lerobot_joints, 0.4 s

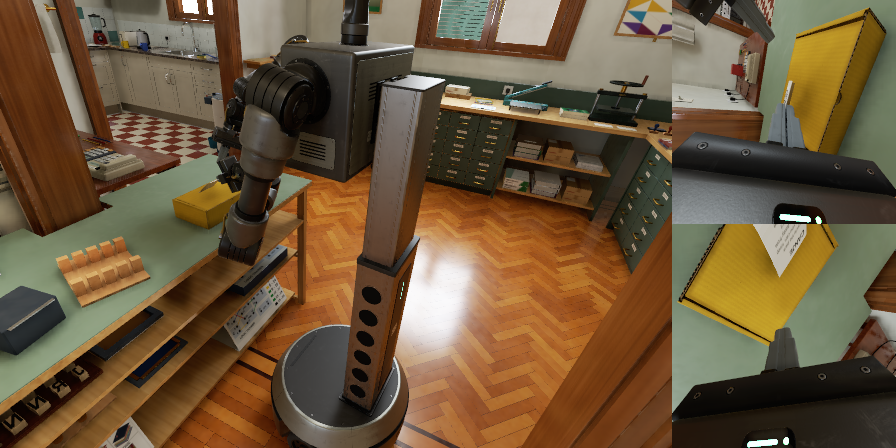R joints 95 16 -126 82 -31 3 15, 637 -84 965, 25 35 -90, 53 73 43, 0. L joints 15 9 -64 113 58 -53 -92, 517 28 966, 86 -22 -45, -47 -2 -88, 0. Torso joints 849. Base. Camera -362 818 1479, 40 -76 -52, -87 -49 5
{"right_j1.pos": 94.5, "right_j2.pos": 16.3, "right_j3.pos": -125.7, "right_j4.pos": 82.1, "right_j5.pos": -31.4, "right_j6.pos": 2.6, "right_j7.pos": 15.3, "right_grip.pos": 0, "left_j1.pos": 14.6, "left_j2.pos": 8.9, "left_j3.pos": -63.6, "left_j4.pos": 113.1, "left_j5.pos": 57.8, "left_j6.pos": -53.3, "left_j7.pos": -91.6, "left_grip.pos": 0, "t1.pos": 848.6, "forward.pos": 0.0, "left.pos": 0.0, "turn_left.pos": 0.0}

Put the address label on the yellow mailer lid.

{"right_j1.pos": 94.5, "right_j2.pos": 16.2, "right_j3.pos": -125.7, "right_j4.pos": 82.1, "right_j5.pos": -31.4, "right_j6.pos": 2.6, "right_j7.pos": 15.3, "right_grip.pos": 0, "left_j1.pos": 16.0, "left_j2.pos": 1.8, "left_j3.pos": -64.6, "left_j4.pos": 108.0, "left_j5.pos": 60.8, "left_j6.pos": -54.8, "left_j7.pos": -95.1, "left_grip.pos": 0, "t1.pos": 848.7, "forward.pos": 0.0, "left.pos": 0.0, "turn_left.pos": 0.0}
